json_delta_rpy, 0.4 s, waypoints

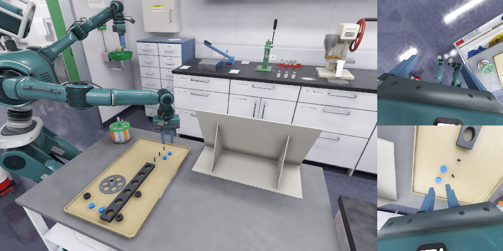R 591 -441 77, -1 1 -100, -96 27 1, 27. L 531 233 405, 0 0 -100, 0 -100 0, 110. Base. Camera 387 -1202 592, 33 81 -49, 92 -38 -2

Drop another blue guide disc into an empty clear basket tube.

{"right": {"position": {"x": 3.6, "y": -4.1, "z": -58.0}, "rotation": {"roll": -0.4, "pitch": -0.3, "yaw": -2.5}}, "left": {"position": {"x": -0.1, "y": 0.0, "z": 0.0}}, "base": {"forward": 0.1, "left": 0.1, "turn_left": 0.0}}
